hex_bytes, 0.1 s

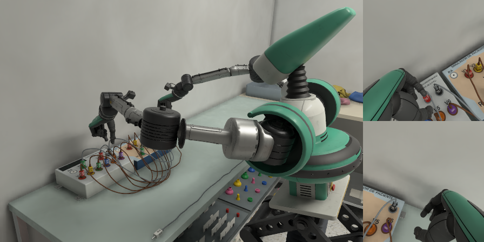R -84 481 1380, -15 98 -11, -72 -3 70, 11, tips 15 28 124, 15 65 125, 7 43 74, -10 40 66, -21 39 60. L -276 468 1072, 14 98 13, 78 -3 -62, 11, tips 15 -28 124, 15 -65 125, 6 -44 75, -10 -41 68, -21 -39 60. Base. Camera 1419, 1 34 94, 100 -2 0

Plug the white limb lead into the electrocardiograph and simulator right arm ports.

6D57417BF7F66F97D9E1A8008008008008008008008008008008008008008008007C08DB7E28056F67EEE1B800800800800800800800800800800800800800800800800800800
